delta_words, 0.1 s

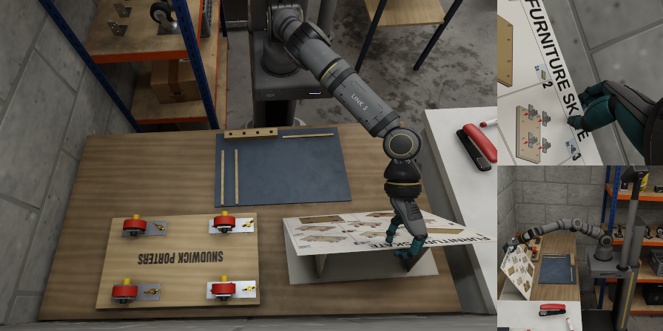R 276 634 116, -24 89 -40, 35 -31 -89, 20, tips 13 25 105, 20 60 105, 6 56 105. Base. Camera 890, -5 90 44, 100 5 0

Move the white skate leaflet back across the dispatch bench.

R right 0 close 4t500505500i500500500m500501500 B500500500
